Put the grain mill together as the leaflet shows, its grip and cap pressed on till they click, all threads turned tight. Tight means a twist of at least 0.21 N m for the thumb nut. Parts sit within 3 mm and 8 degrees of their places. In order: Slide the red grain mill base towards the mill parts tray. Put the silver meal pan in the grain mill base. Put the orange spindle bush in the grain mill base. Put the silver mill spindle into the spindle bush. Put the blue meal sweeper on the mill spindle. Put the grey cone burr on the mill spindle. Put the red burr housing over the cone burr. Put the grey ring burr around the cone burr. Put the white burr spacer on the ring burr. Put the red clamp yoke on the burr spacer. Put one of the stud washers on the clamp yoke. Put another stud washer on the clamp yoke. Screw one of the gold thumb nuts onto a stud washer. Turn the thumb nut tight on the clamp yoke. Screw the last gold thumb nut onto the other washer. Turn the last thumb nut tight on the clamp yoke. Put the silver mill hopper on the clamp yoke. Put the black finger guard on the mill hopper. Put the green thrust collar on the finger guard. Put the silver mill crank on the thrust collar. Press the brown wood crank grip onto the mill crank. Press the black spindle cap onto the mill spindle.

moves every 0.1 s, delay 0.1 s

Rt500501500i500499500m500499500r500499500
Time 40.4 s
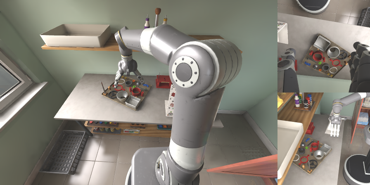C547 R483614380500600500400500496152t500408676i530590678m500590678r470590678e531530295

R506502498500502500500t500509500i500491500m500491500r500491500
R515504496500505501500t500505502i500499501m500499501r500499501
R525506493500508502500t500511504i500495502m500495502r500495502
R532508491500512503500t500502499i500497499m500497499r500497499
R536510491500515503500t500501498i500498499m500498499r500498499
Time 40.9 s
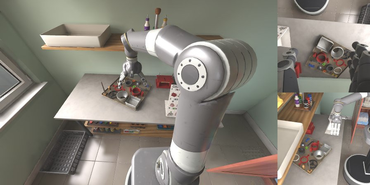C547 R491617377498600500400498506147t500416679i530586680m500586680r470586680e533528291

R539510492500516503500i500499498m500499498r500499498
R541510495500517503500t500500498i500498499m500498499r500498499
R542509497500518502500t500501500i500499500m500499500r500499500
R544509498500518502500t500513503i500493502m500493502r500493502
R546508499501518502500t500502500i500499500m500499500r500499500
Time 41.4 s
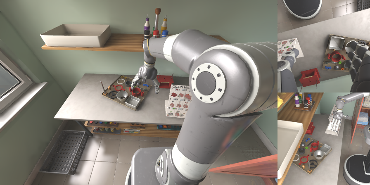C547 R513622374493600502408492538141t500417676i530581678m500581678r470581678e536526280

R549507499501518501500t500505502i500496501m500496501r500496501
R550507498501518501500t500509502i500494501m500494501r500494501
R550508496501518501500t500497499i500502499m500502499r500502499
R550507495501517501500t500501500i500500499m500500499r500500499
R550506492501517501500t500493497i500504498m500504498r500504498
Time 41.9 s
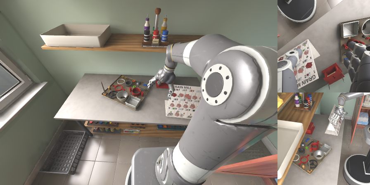C547 R541627373491599507427488567129t500424678i530577679m500577679r470577679e539525276

R549506490502518501500i500502499m500502499r500502499
R546505487503518501500
R544504484503517500500i500501500m500501500r500501500
R542503482503518500500
R541502480503518500500
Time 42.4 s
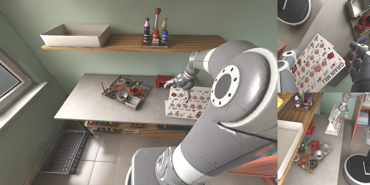C547 R567630366492599515454483587137t500419676i530579678m500579678r470579678e540524271

R540501479503517501500
R538500478504517501500
R535498480504516500500
R531495482504514500500
R526495486503512500500
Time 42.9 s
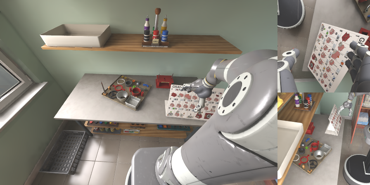C547 R588629355496597524485475596138t500419676i530580678m500580678r470580678e539524264

R521495491502509500500
R514496496501505500500
hold
hold
hold
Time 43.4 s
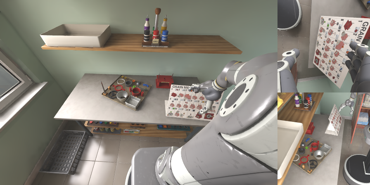C547 R596627351499596527496472596138t500419676i530580678m500580678r470580678e538524262

B500500502
B500500509
R500500500 B500500518
B500500527
B500500534
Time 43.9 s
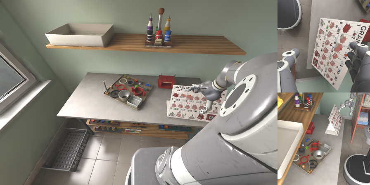C547 R596627351499596527496473596138t500419676i530580678m500580678r470580678e538524262

R499500500 B500500542
B500500549
B500500556
B500500562
B500500567
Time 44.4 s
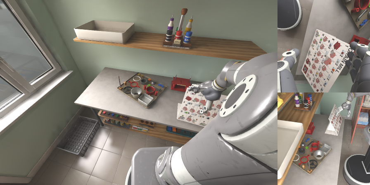C547 R596628351499596527496473596138t500419676i530580678m500580678r470580678e539524262

B500500571
R499500501 B500500575
B500500577
B500500579
B500500580
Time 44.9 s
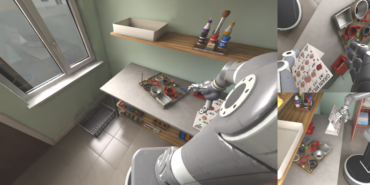C547 R596628352499596527496473596138t500419676i530580678m500580678r470580678e539524262

B500500580
B500500578
B500500576
B500500574
B500500570
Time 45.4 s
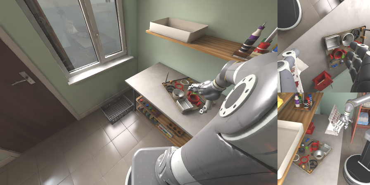C547 R596628352499596527496473596138t500419676i530580678m500580678r470580678e539524262

B500500564
B500500558
R501500499 B500500553
B500500546
B500500538
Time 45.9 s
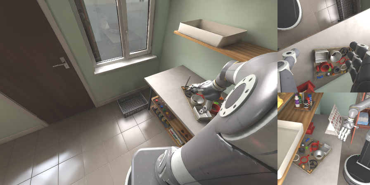C547 R596628351499596527496473596138t500419676i530580678m500580678r470580678e539524262

B500500530
B500500522
B500500514
R501500500
B507500501
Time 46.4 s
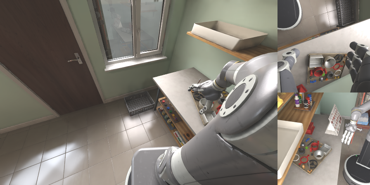C547 R596628351499596527496473596138t500419676i530580678m500580678r470580678e538524262

B518500499
R500500502 B531500499
B542500499
B551500500
B557500500
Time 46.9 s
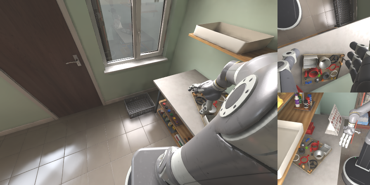C547 R596627351499596528496472596138t500419676i530580678m500580678r470580678e538524259

R500501501 B561500500
B561500500
B559500500
B554500500
B547500500
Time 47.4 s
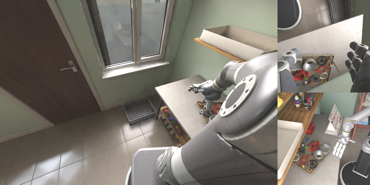C547 R596628351499596527496473596138t500419676i530580678m500580678r470580678e538524259

B537500500
B525500500
B513500500
B504500498
B501500492
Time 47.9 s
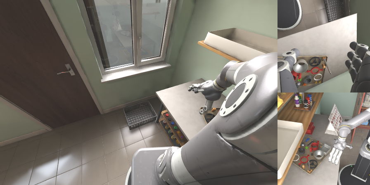C547 R596628351499596527496473596138t500419676i530580678m500580678r470580678e538524261

B503500483
B506500475
B508500467
R501500500 B509500460
B511499453
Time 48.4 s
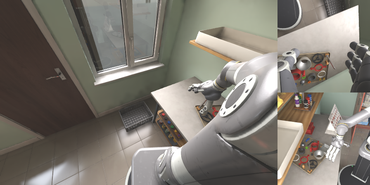C547 R596628351499596527496473596138t500419676i530580678m500580678r470580678e538524261

R501500500500501500500 B512499447
B514499442
B515499437
B516499431
B517499427
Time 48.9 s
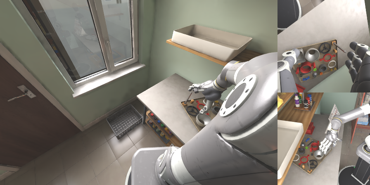C547 R596627351499596527497473596138t500419676i530580678m500580678r470580678e538524261

B518499424
B518499422
B519498420
R501500499 B519498419
B519498421
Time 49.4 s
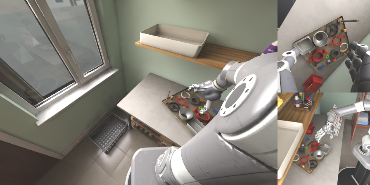C547 R596627351499596527497473596138t500419676i530580678m500580678r470580678e538524261

B518498422
B518498423
B518498426
B517499429
B516499433
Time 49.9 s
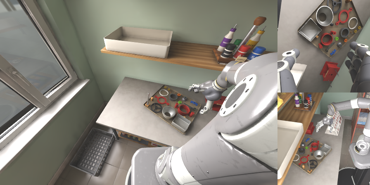C547 R597628351499596527497473596138t500419676i530580678m500580678r470580678e538524261

B515499437
B513499442
R499500500 B512499448
B510499454
B509499462
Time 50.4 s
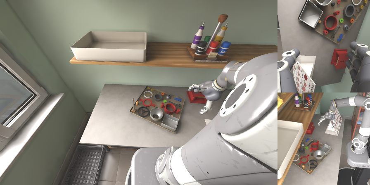C547 R596628351499596527497473596138t500419676i530580678m500580678r470580678e538524261

B507499469
R500500501 B505499477
B503499484
R499499500
hold
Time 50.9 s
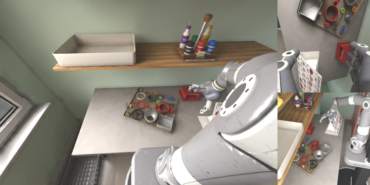C547 R596628351499596527497473596138t500419676i530580678m500580678r470580678e538524262

hold
hold
B500500500
R500502500
R500507500e500507500
R500513500e500515500
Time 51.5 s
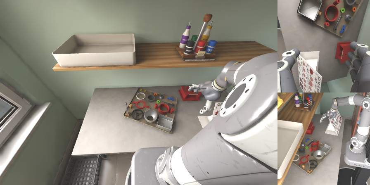C547 R596628351499596527497473596138t500419676i530580678m500580678r470580678e538524262

R500519500e500520500
R500523500e501521501
R500526500e501521502
R500523500e500520501
R500520500e500520500
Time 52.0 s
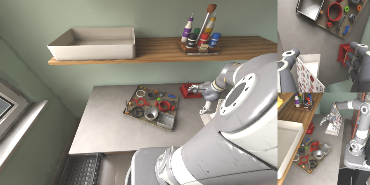C547 R596629351499596527497473596138t500419676i530580678m500580678r470580678e539523262

R500519500e500520499
R500520500e500520500
R500520500e500520500
R500519500e500520500
R500519500e500520500
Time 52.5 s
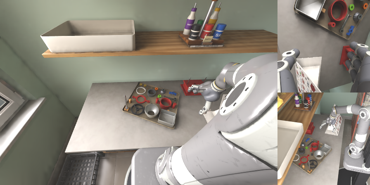C547 R596629351499596527497473596138t500419676i530580678m500580678r470580678e539523262

R500519500e500520500
R500519500e500520500
R500520500e500520500
R500519500e500520499
R500515500e499520498
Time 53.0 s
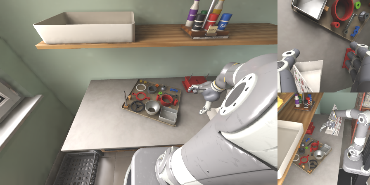C547 R596629351499596527497473596138t500419676i530580678m500580678r470580678e539523262

R500509500e498516498
hold
R500501500
hold
hold
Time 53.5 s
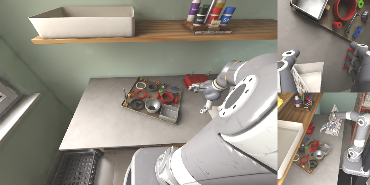C547 R596627351499596527497473596138t500419676i530580678m500580678r470580678e538524262

hold
R505502507
R510504515
R513507521
R515507524
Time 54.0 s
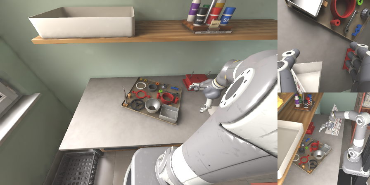C547 R599629356499596527497473596138t500419676i530580678m500580678r470580678e540524265

R519508530
R523511536
R525512540
R526512540
R527512539
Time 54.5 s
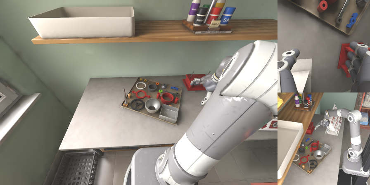C547 R611634375499596527497473596138t500419676i530580678m500580678r470580678e552528284

R528512538
R529512538
R529512538
R529512537
R529512536
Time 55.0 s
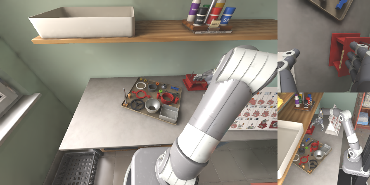C547 R627641396498596526497474596138t500419676i530580678m500580678r470580678e566539305

R525510534
R519508530
R511504525
R506501519
R502500510
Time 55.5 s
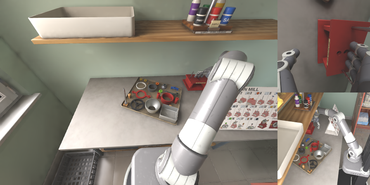C547 R637645412499596527497473596138t500419676i530580678m500580678r470580678e577554319

hold
R500499500
hold
R500500501
R500499507499500500500
R499498514497499500500
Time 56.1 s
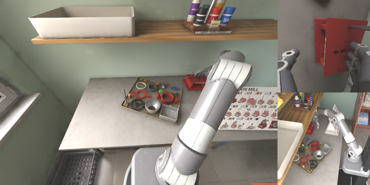C547 R638646414499596527497473596138t500419676i530580678m500580678r470580678e577556321

R499499520496499499500
R499498523495500499500
R499497523495500500500
R500498522496500500500
R500498519497500499500
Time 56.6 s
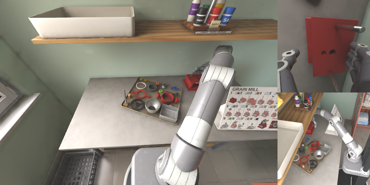C547 R637644424499598519496481598138t500419676i530580678m500580678r470580678e580569332

R499499514498500499500
R499505507499500500500
R500511502
R500512500
R500510499
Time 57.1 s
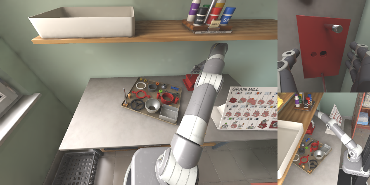C547 R637646431500599516496484599138t500419676i530580678m500580678r470580678e582581338

hold
R500501500
hold
hold
Rt500505500i500495500m500495500r500495500
Rt500506500
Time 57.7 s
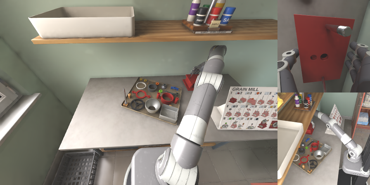C547 R637649431500599516496484599137t500419676i530580678m500580678r470580678e581580338

Rt500505500i500495500m500495500r500495500
Ri500495500m500495500r500495500
Rt500501500i500494500m500494500r500494500
Rt500501500i500494500m500494500r500494500
Rt500503500i500494500m500494500r500494500
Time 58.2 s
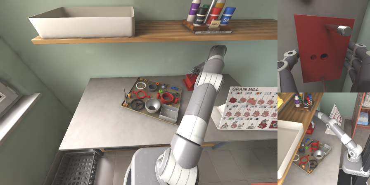C547 R637649431500599516496484599123t500425676i530571678m500571678r470571678e581580338

Rt500503500i500494500m500494500r500494500
Rt500504500i500499500m500499500r500499500
Rt500504500
Rt500504500
Rt500504500
Rt500499500i500498501m500498501r500498501
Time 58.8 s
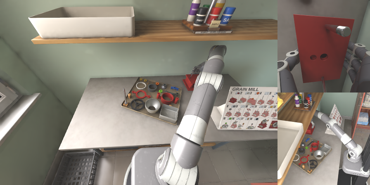C547 R637649431500599516496484599116t500430676i530569678m500569678r470569678e581580338

Rt500509501i500493501m500493501r500493501
Rt500519501i500487501m500487501r500487501
Rt500527500i500484501m500484501r500484501
R500499498
R500499495499501500500i500484501m500484501r500484501
R500499491
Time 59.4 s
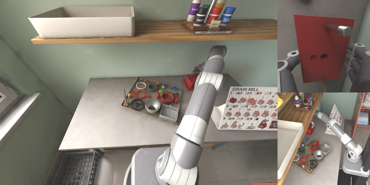C547 R637649430500599516496484599111t500433676i530568678m500568678r470568678e581580337

R499499486i500483501m500483501r500482501
R498499480499502500500t500522500i500483501m500483501r500482501
R496498475499505500500
R493498471498508501500
R490497469499510501500i500477502m500476502r500475502
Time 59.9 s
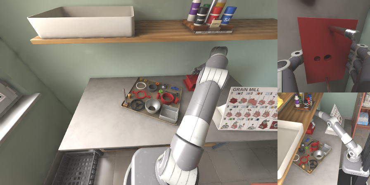C547 R635649425501599516501484599109t500444677i530575677m500577676r470578676e578571333

R489497469499511500500
R486497471499512500500
R484497472499511500500
R483497472499511500500
R481497473499511501500
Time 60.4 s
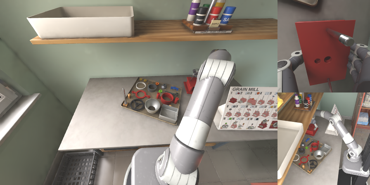C547 R631650414504599516521484596109t500444677i530574677m500577676r470580676e570558326

R480497474499511501500
R479497476499511500500
R479497476499507500500
R480496476499503501500
R483497478
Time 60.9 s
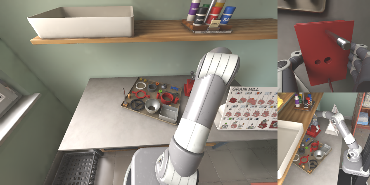C547 R625650405506599515536484592110t500444677i530573677m500577676r470581676e563549320

R487497481
R490497485499501500500
hold
hold
hold
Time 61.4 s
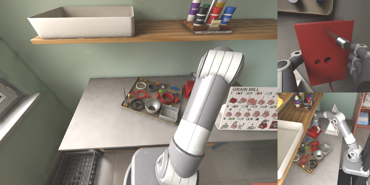C547 R623650401506599515536484592110t500444677i530573677m500577676r470581676e561546317

R492497490499503501500
R490497489499505500500
R489497487500507500500
R487497485500508501500
R485496484499508501500
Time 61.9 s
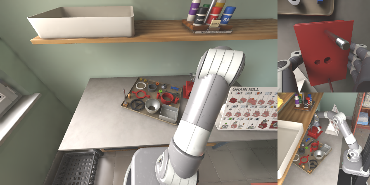C547 R621650398507599515541484590110t500443677i530572677m500576676r470580676e559544315

R484497485499508500500
R484497486500507500500
R485496487499506501500
R488496490
hold
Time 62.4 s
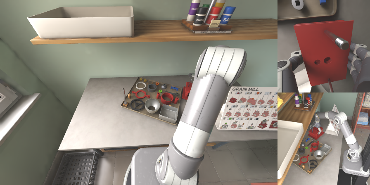C547 R618650394508599513550484585110t500443677i530572677m500576676r470580676e556541313

R491497494
hold
R492497495
R491497495
R490497495
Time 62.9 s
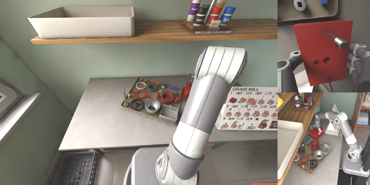C547 R617650393509599514550484585110t500441677i530571677m500575677r470579676e556541313

R489497493
R489497491
R488497488
R488497484
R487497481
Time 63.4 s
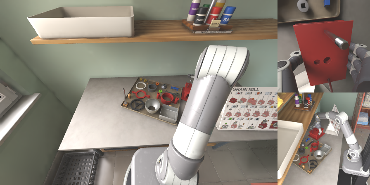C547 R616650391509599514550484585110t500442677i530572677m500575676r470580676e554540310

R487497479
R487497478
R489497478
R490497479
R491497480
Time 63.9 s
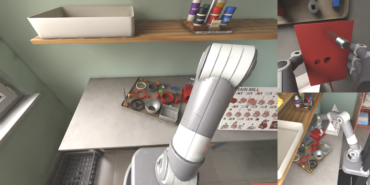C547 R613649385508599514550484585110t500443677i530573677m500576676r470580676e553537306

hold
R494497487
hold
hold
hold
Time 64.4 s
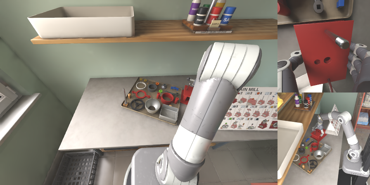C547 R611650383508599513550484585110t500443677i530572677m500576676r470580676e552535304

Re492499500
Re488500504
Re487501506
Re487502506
Re486502507
